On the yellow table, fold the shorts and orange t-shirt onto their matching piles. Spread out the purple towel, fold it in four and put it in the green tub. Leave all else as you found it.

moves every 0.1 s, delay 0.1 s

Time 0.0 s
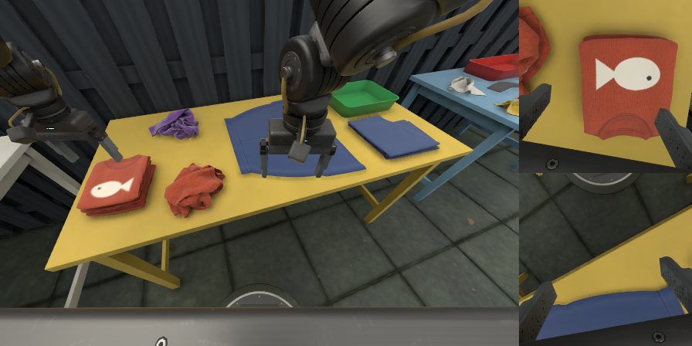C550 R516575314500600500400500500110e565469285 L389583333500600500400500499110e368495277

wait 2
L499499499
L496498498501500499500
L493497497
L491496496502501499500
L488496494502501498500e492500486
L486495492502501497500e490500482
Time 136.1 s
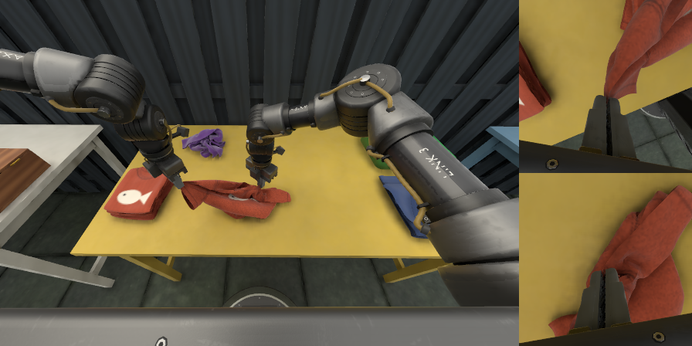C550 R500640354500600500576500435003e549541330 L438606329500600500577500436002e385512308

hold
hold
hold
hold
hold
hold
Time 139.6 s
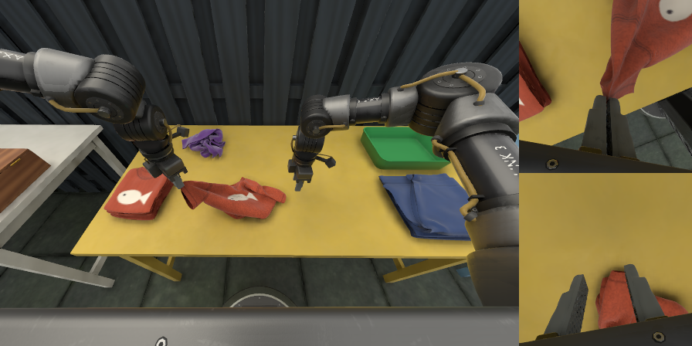C550 R534634350500600500500500400040e585539328 L438606329500600500577500436002e385512308

hold
R499500500500501500500
R498502500500502500500
R496503499500503500500
R495504498500503500500
R495503498500503500500
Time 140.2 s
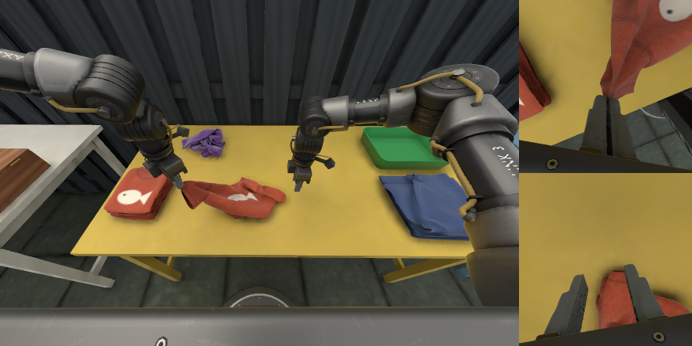C550 R533634350500600500498500400040e585540329 L438606329500600500577500436002e385512308

R495503499500503500500e494499501
R495504499500503500500
R495504499
R496504498499502500500
R496504498500503500500
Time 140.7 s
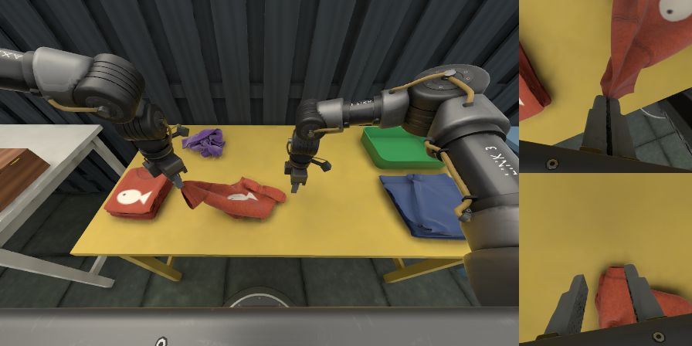C550 R531636349500600500493500400040e582540329 L438606329500600500577500436002e385511308

R496504498500503500500
R496505499500503500500
R496505499500503500500
R496505499500503500500
R496505499500502500500
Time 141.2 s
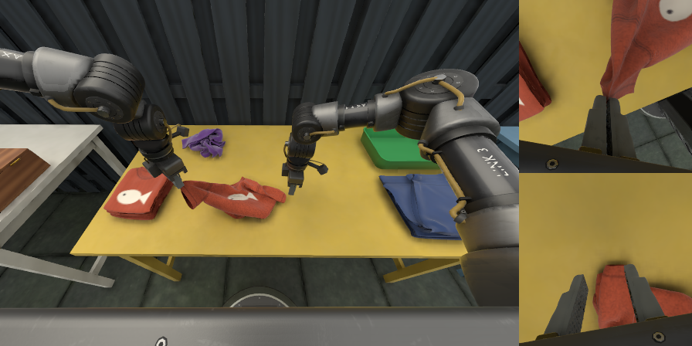C550 R529638348500600500488500401040e580542330 L438606329500600500577500436002e385511308

R496505499500502500500
R496505499500502500500
R496505499500503500500
R497505499
R498505499500502500500
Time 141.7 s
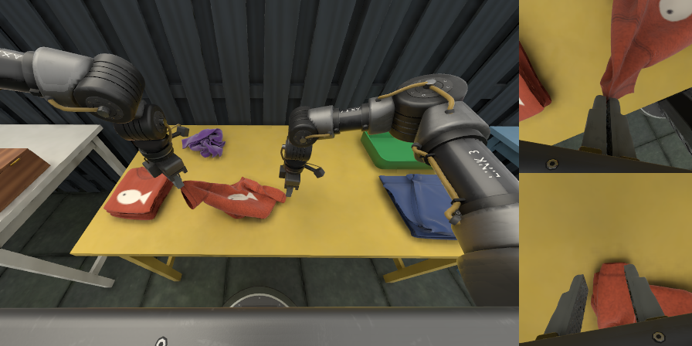C550 R527641348500600500485500401040e578545330 L438606329500600500577500436002e385511308

R498505499500502500500
R498506499500502500500
R497506499500502500500
R497506500500502500500
R498506500500502500500
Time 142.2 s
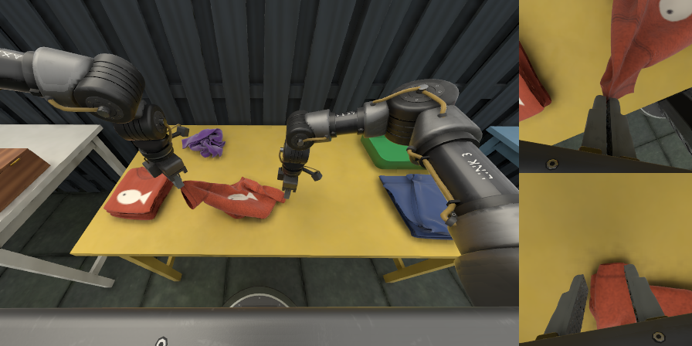C550 R526643347500600499481500402040e577547331 L438606329500600500577500436002e385511308

R498506499500502500500
R498506499500502500500
R498506499
R499506500500502500500
R499506500
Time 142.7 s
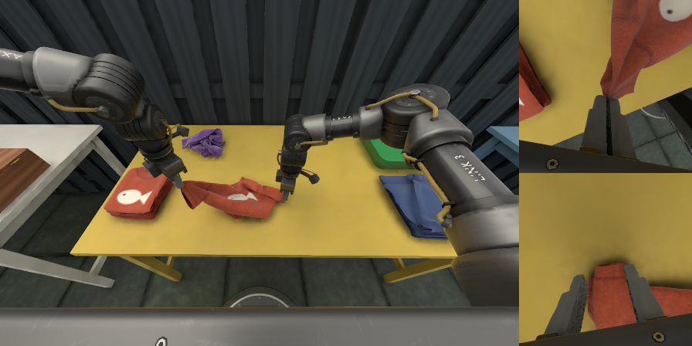C550 R525646347500600499478499402040e576550331 L438606329500600500577500436002e385511308

R499506500500502500500
R499506499
R499506499
R499506500500501500500
R499506500
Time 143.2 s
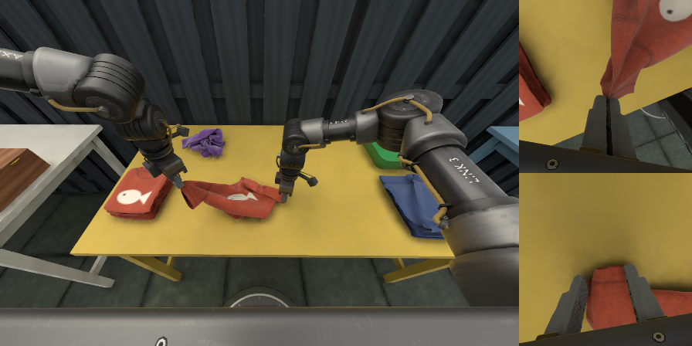C550 R524649347500600499476499403040e575552331 L438606329500600500577500436002e385511308

R499506500501502500500
R499505500
hold
R500501499
hold
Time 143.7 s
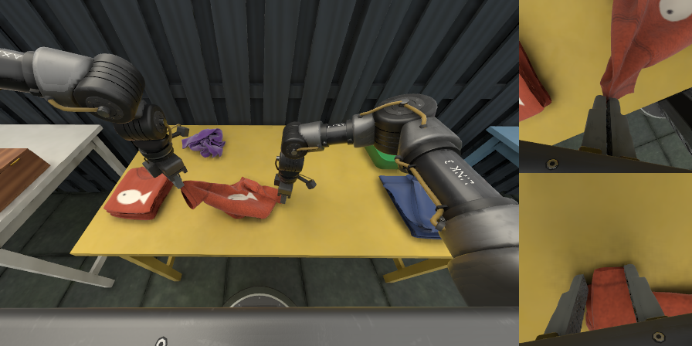C550 R524652347500600500474500404040e574554331 L438606329500600500577500436002e385511308

hold
R500500500500500500490
R500500500500500500490
R500500500500500500490
R500500500500500500490
R500500500500500500490
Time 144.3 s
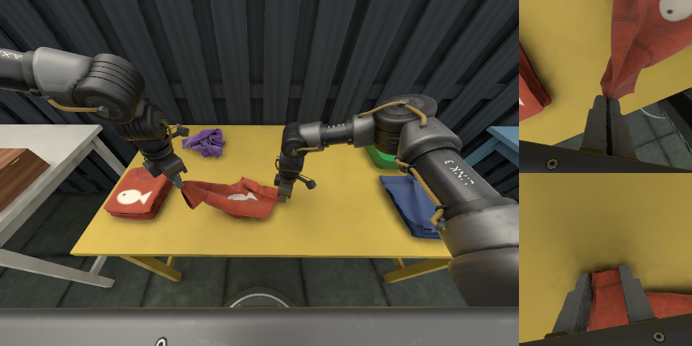C550 R524652347500600500474500404030e575554331 L438606329500600500577500436002e385511308

R500500500500500500490
R500500500500500500490
R500500500500500500490
R500500500500500500490
R500500500500500500490
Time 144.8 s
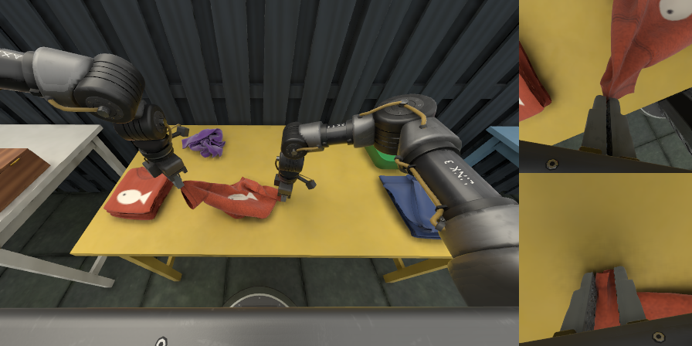C550 R524652347500600500474500404020e574554331 L438606329500600500577500436002e385511308

R500500500500500500495
R500500500500500500495
hold
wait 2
R500500500500500500490
hold
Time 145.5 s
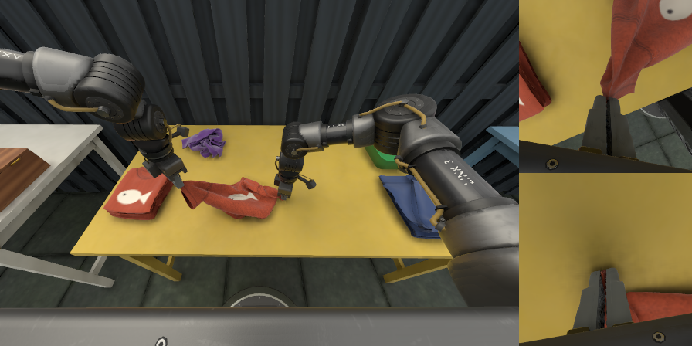C550 R524652347500600500474500404005e574554331 L438606329500600500577500436002e385511308

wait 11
R501495500 L501498501501502500500
R502490500501499500500 L501496503501503500500
R502482500501498500500 L502493504502504500500
R503476499502497500500 L502490506502505500500
R504469500502497500500e507474498 L503487507503507500500
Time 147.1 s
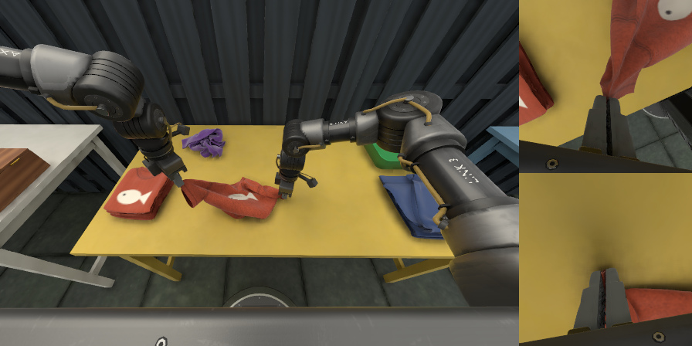C550 R524649347500600501475501403004e576552331 L438605329500600501575500434002e386511308

R505465500503497500500 L503485509503508500500
R506460500503497500500 L504483510503509500500
R507458500504496500500 L504480511504510500500e503485496
R508456500504496499500e510457492 L504479512505510500500
R509455501504496499500e508455490 L504478512505510501500
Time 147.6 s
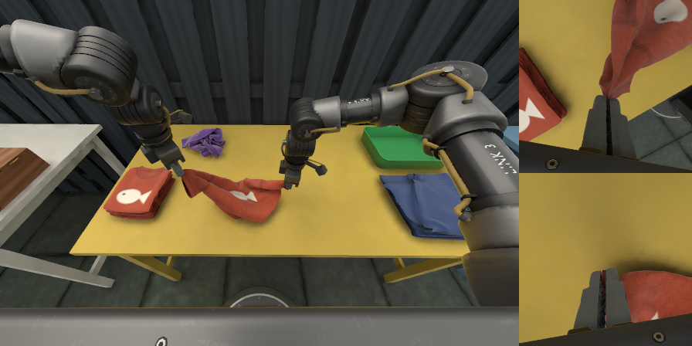C550 R527631347500600506480506402004e581538329 L440597334501600506565504424002e387506305

R510455501504496499500e510460488 L504477511505510501500
R512456502505496500500e515465486 L505475512505510501500
R514456503505496500500 L506475512505510501500
R515456504505496499500e514464482 L506475512505509502500
R516456505505496499500e512460479 L506473512506509502500
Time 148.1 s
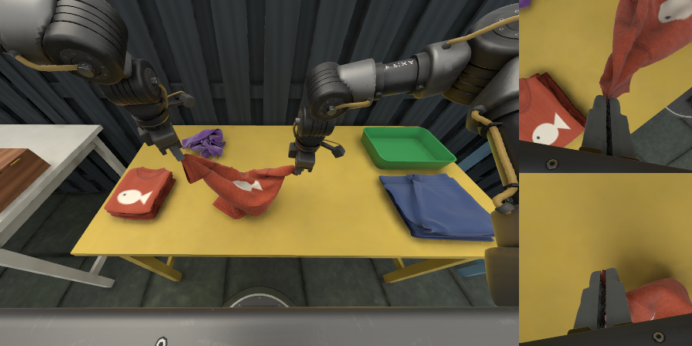C550 R532610348500599514487514402004e587519323 L442586340501599514551511415002e389499302

R516456506505496499500e513463478 L505472512506509502500
R516456506506497499500e515469478 L505472512506509502500
R516457506506497499500 L505472512506508503500
R516457507506497499500 L504472512506508503500
R516456507506497499500e512472476 L503470513506509503500
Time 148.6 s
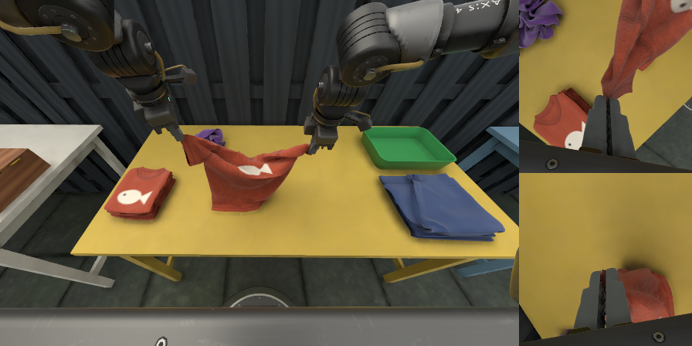C550 R540588351500597523493523403004e594503313 L445573346501597523537521410002e392492299

R514456508506498499500e508468472 L502470513506509503500
R513456507506498499500e506471473 L501470512506509503500
R512456507506498499500e507477476 L500469512507509503500
R512456508506498499500e507481479 L500469512507509503500
R512456509506499499500e505483480 L500468513506508503500
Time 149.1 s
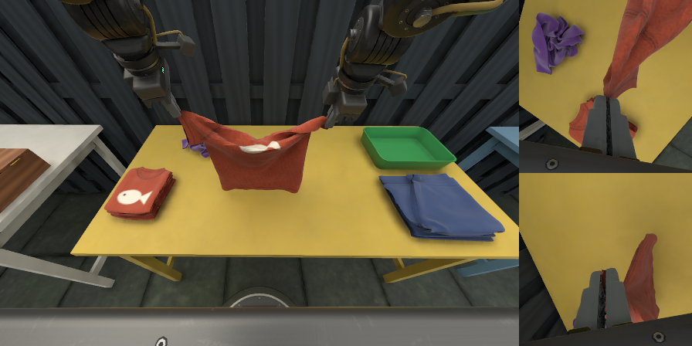C550 R547567354500595533497533405004e598490301 L445558352500594533522532408002e395486294

R511456510506499499500e501480477 L500468513506507503500
R510457510507499499500e498478475 L500467513506507504500
R509458510507499499500e497480477 L500467512507507504500
R509460510507499500500e498485481 L500468511506506503500
R508463510506499500500 L500470510506505502500
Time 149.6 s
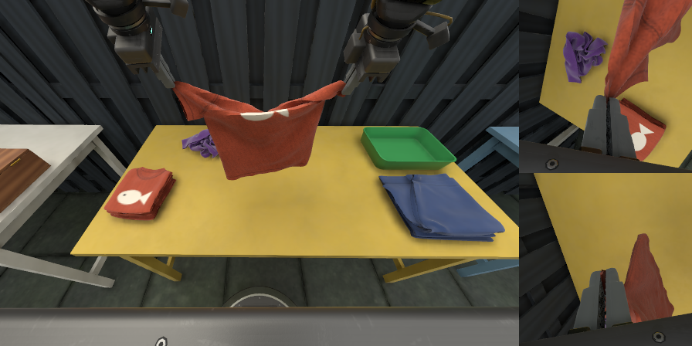C550 R552546359500591542499542409004e599481290 L445542359500591542508542410002e398480289

R507468509505500500500 L500475509505504502500
R506473508504500500500 L500479508504504502500
R504480506503500500500 L500484507503503502500
R503485504503500499500 L500488505503502501500
L500493502
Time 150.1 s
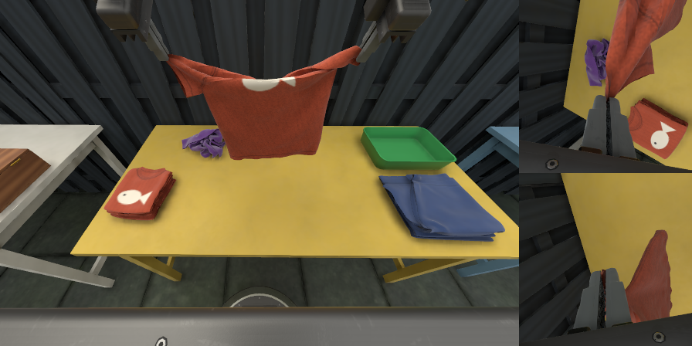C550 R555531363500587549500549413004e598476285 L445530363500587549500549413002e401477286

R500497501
hold
hold
hold
hold
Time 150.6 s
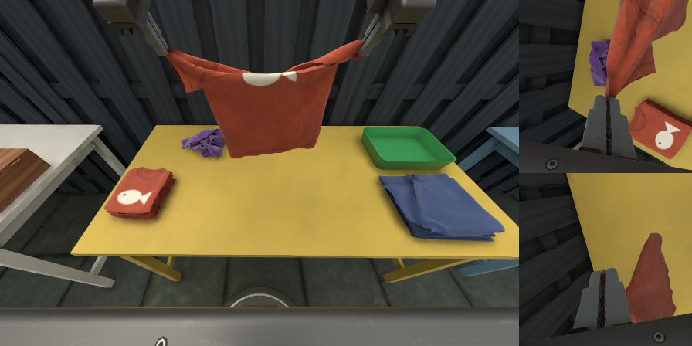C550 R555529364501587550500550413004e597476284 L445529363500586551500551414002e401476285

hold
hold
hold
hold
hold
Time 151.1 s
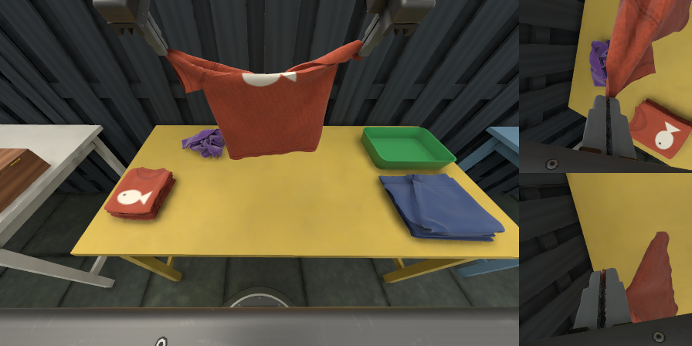C550 R555529364501587550500550413004e597476284 L445529363500586551500551414002e401476285

hold
hold
hold
hold
hold
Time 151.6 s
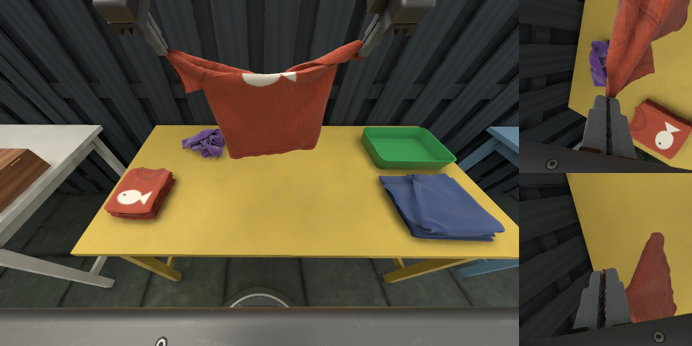C550 R555529364501587550500550413004e597476284 L445529363500586551500551414002e401476285

hold
hold
hold
hold
hold
